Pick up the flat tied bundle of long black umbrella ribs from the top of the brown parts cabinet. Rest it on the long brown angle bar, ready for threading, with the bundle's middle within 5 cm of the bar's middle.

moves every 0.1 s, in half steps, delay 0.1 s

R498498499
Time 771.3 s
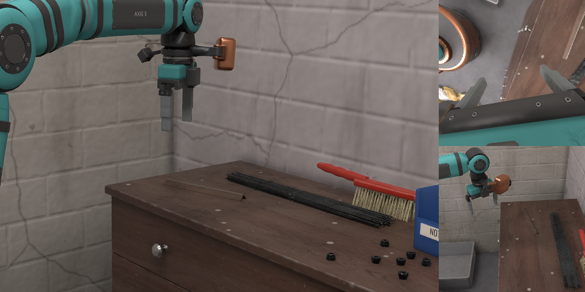C512 R480574631500600500530500595110

R511500510497502497500
R531506523492506494500
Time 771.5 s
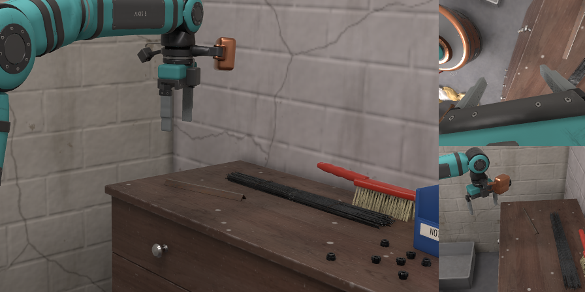C512 R480574631500600500530500595110

R555514543486512487500
R576522558483516482500
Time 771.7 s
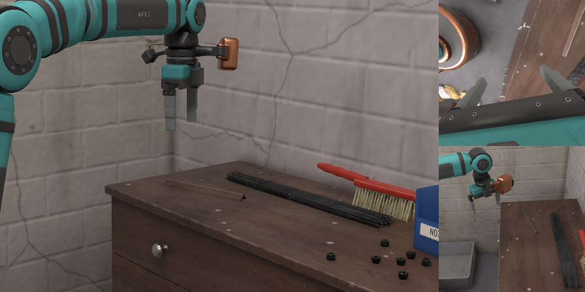C512 R484575634502600497533502595110

R588526567480518479500
R593530570480518479500
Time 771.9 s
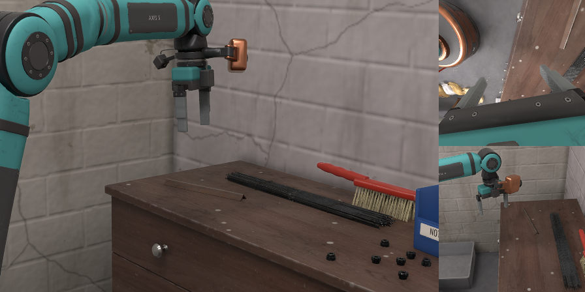C512 R491577640508599491538505592110

R591532571479518477500
R589534569481518476500
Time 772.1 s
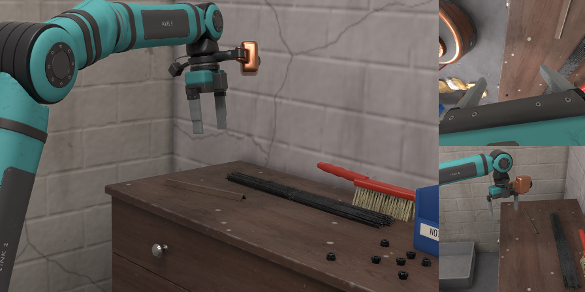C512 R500580646514598484544509590110

R589536569481518474500
R589538569483518474484
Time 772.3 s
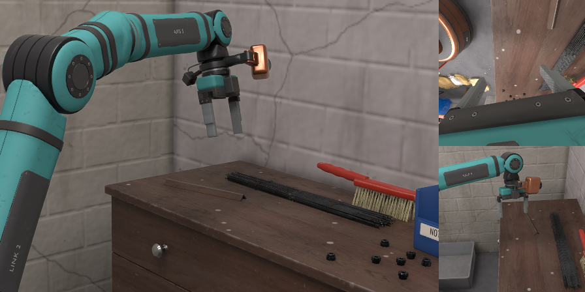C512 R508584653520595477549511586110

R588540567483518474500
R587542568483516474500
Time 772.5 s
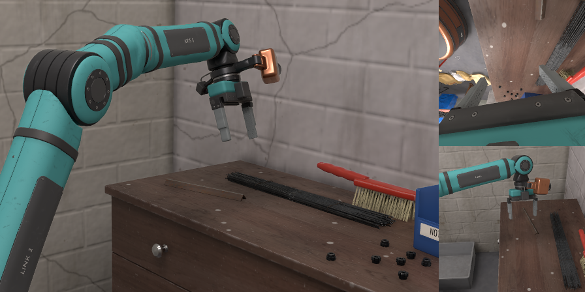C512 R517587660526592470555511583096

R588544565482516472500
R586546566482516472500
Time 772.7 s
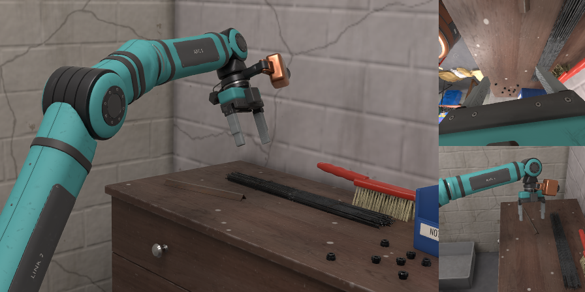C512 R525591666531588464561511579094

R586548564484516471500
R586552564484514471500
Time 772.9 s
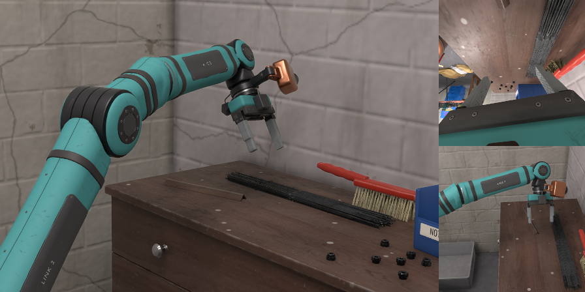C512 R533596672537583458566509575094

R580552557486512471500
R571552549486512473500
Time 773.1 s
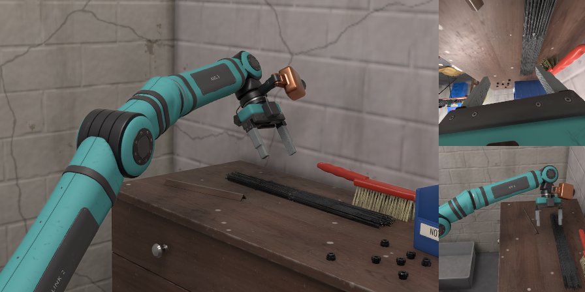C512 R541601678542577452570507571094

R562548537487510476500
R550548524490508480500
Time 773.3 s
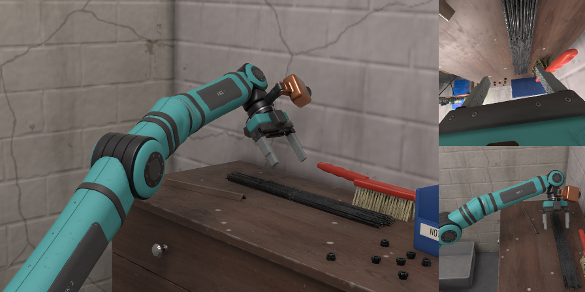C512 R547606683546572448573503569094

R535544513492506486500
R517524502
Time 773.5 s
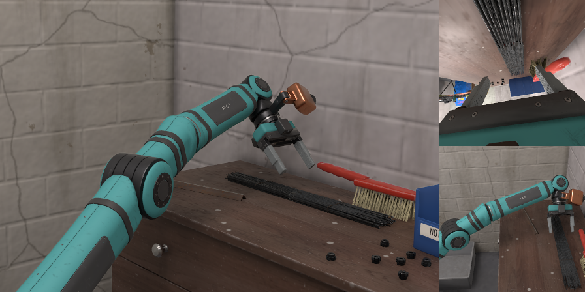C512 R552611686549567444575501567094

R506510498499500496500
hold
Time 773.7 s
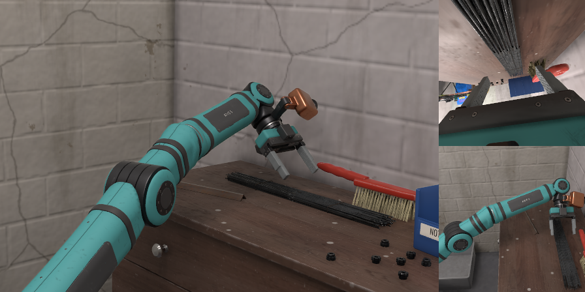C512 R554613686549566443575500566094

hold
hold
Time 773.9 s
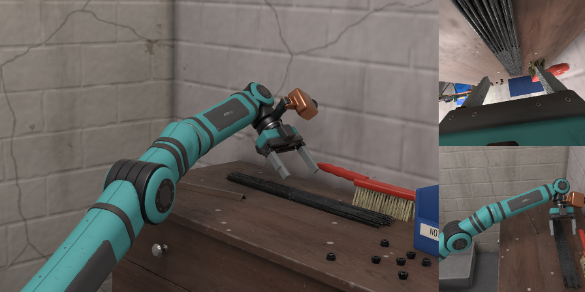C512 R554613686550566443575500566094

hold
hold
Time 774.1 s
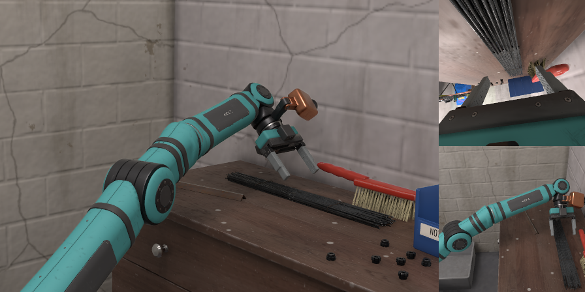C512 R554613686550566443575500566094

R495494497
R493494496
hold
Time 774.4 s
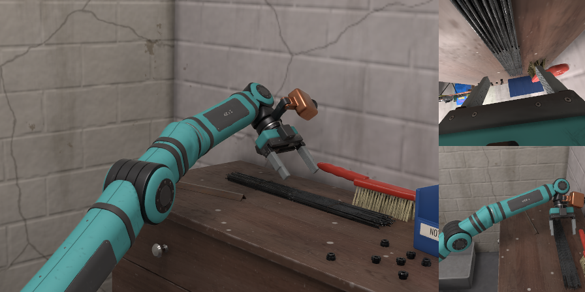C512 R554613686550566443575500566094

hold
hold
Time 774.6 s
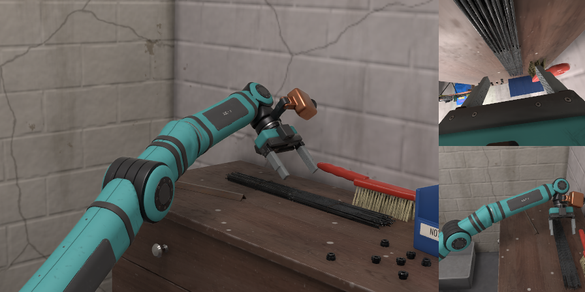C512 R553613686550566443575500566094

R504522491
R508546483
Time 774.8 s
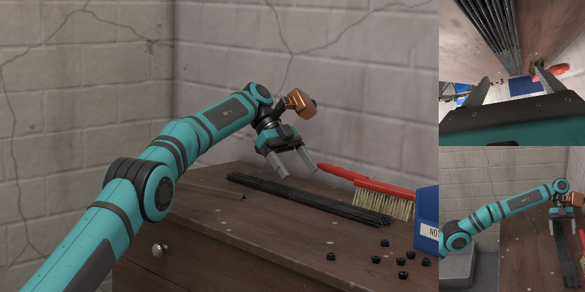C512 R553613686550566444575500566094

R509560481
R508556485
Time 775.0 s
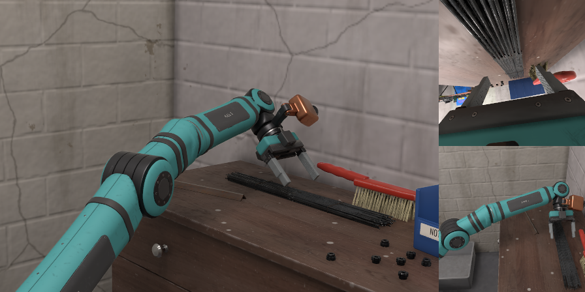C512 R555618684550565443575500566094

R504540491
R502526493
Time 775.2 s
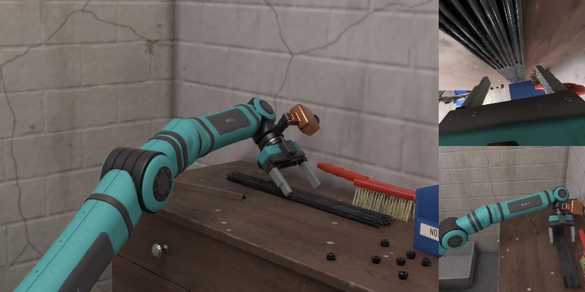C512 R556624683550565443575500566094

hold
R499502496
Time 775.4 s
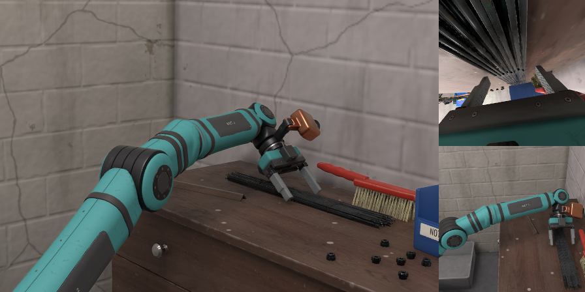C512 R556626683550565443575500566094

hold
R498498499500500500460
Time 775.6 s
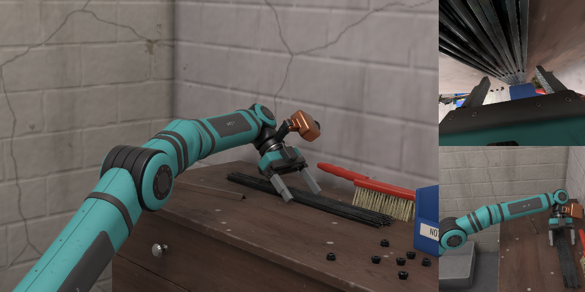C512 R556626682550566443575500566094

R498496499500500500460
R498496499500500500460
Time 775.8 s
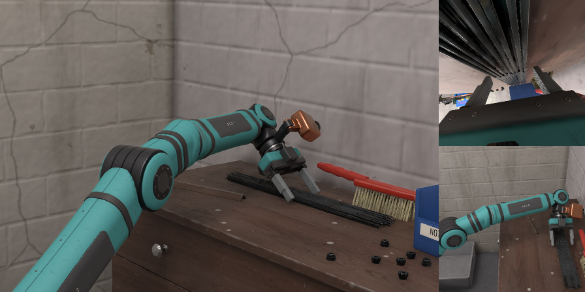C512 R556627683550566443575500566073

R498496499500500500460
R498496499500500500490
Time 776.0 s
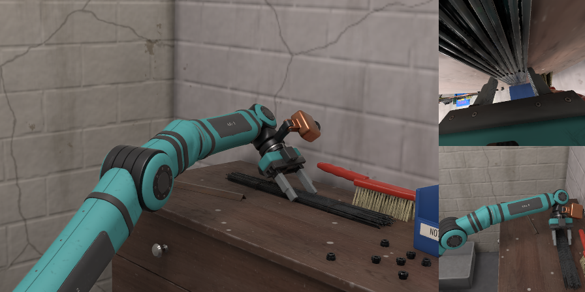C512 R556627683550566443575500566062

R498496499500500500490
R498496499500500500490
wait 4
R495480497
R489462497
